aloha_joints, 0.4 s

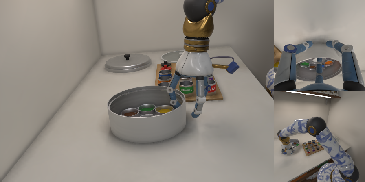R joints -37 38 0 84 -1 51 -9, 512 338 59, 12 7 -99, 68 72 13, 44, tips 0 -30 147, 26 15 147, -25 15 146. Torso joints 459. Base. Camera 547 1025 388, 13 -92 -37, -99 -10 -10
[-0.652, 0.655, -0.003, 1.459, -0.019, 0.891, -0.156, 0.31, 0.000, -0.030, 0.147, 0.026, 0.015, 0.147, -0.025, 0.015, 0.146, 0.459, 0.000, 0.000, 0.000]

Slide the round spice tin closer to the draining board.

[-0.689, 0.557, 0.035, 1.618, -0.016, 0.898, -0.158, 0.29, 0.000, -0.030, 0.147, 0.026, 0.015, 0.147, -0.022, 0.013, 0.146, 0.459, 0.000, 0.000, 0.000]
